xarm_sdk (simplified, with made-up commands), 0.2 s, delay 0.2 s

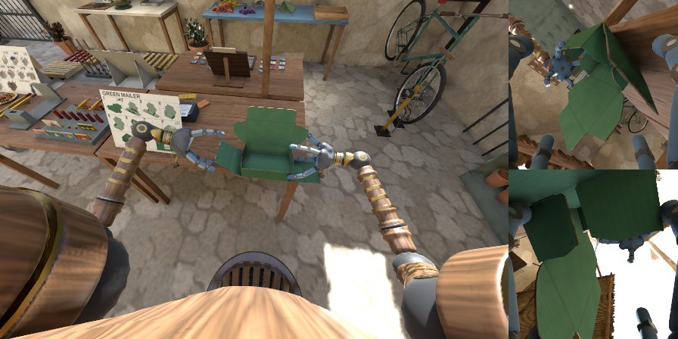R 643 -128 911, 17 97 -15, -43 21 88, 195, tips 0 -110 178, 113 0 176, 0 113 177, -115 0 176. L 598 243 951, 12 -90 -42, -5 42 -91, 193, tips 0 107 179, 106 0 178, 0 -106 179, -106 0 179. Base. Camera 103 8 1541, 56 6 -83, 10 -99 0
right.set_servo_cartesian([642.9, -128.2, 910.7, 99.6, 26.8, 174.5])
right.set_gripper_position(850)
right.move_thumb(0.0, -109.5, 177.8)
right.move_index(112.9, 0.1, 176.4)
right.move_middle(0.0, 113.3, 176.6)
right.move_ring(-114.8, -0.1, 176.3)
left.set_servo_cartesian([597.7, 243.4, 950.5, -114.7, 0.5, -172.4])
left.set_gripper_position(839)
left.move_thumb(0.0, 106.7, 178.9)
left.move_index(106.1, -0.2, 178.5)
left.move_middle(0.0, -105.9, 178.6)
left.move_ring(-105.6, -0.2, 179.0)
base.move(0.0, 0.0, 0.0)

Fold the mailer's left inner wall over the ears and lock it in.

right.set_servo_cartesian([644.1, -127.5, 904.5, 99.0, 25.8, 174.4])
right.move_thumb(0.0, -129.0, 169.1)
right.move_index(110.1, -0.1, 177.3)
right.move_middle(0.0, 113.4, 176.5)
right.move_ring(-113.4, 0.0, 177.4)
left.set_servo_cartesian([604.7, 239.8, 948.0, -110.0, -0.3, -172.6])
left.set_gripper_position(748)
left.move_thumb(0.0, 93.9, 178.9)
left.move_index(95.3, -0.2, 178.6)
left.move_middle(0.0, -95.9, 178.9)
left.move_ring(-95.3, -0.2, 178.8)
base.move(0.0, -0.1, 0.0)
